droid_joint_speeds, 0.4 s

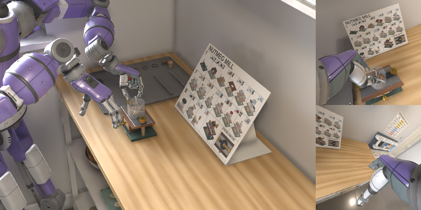R joints 89 50 -61 124 -123 95 -116, 458 -155 315, 0 0 -100, 100 0 0, 96, tips 15 -12 123, 21 106 124, 4 106 125, -13 107 122. L joints 63 73 -81 138 20 -83 125, 379 254 133, 22 -21 -95, -70 -71 0, 14, tips 16 -28 124, 16 -68 125, 6 -44 67, -10 -42 59. Torso joints 517. Base. Camera 1050 -1219 1120, -31 79 -54, 93 36 0

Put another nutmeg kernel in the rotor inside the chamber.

[0.00, 0.00, 0.00, 0.00, 0.00, 0.00, 0.00, 0.00, 0.000, 0.000, 0.000, 0.000, 0.000, 0.000, 0.000, 0.000, 0.000, 0.000, 0.000, 0.000, -0.09, 0.44, 0.14, -0.04, 0.19, 0.02, 0.32, 0.77, -0.002, 0.002, 0.000, -0.003, 0.002, 0.000, 0.000, 0.003, 0.018, 0.000, 0.001, 0.016, 0.000, 0.000, 0.000, 0.000]
